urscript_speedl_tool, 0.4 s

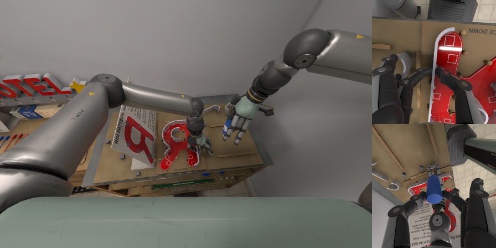R 183 433 303, -26 96 -2, -15 -7 -99, 28, tips 0 -23 144, 23 84 143, 0 23 146, -23 77 145. L 62 664 287, 10 99 -12, -99 9 -11, 2, tips 0 10 144, 23 -79 145, 0 -9 147, -23 -79 145. Base. Head 0 55. Camera 727, 0 82 57, 100 0 0

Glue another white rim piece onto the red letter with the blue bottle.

speedl(in_tool([-0.045, -0.135, 0.083, -0.58, -0.31, -1.45]), a=5) # right
rq_move(228) # right
set_thumb([0.000, 0.000, 0.000]) # right
set_index([0.000, 0.000, 0.000]) # right
set_middle([0.000, 0.000, 0.000]) # right
set_ring([0.000, 0.000, 0.000]) # right
speedl(in_tool([-0.002, 0.000, 0.000, 0.00, 0.00, 0.00]), a=5) # left
rq_move(240) # left
set_thumb([0.000, 0.008, 0.000]) # left
set_index([0.000, 0.000, 0.000]) # left
set_middle([0.000, -0.010, 0.001]) # left
set_ring([0.000, 0.000, 0.000]) # left
set_base([0.000, 0.000, 0.000])
set_head([0.00, 0.00])
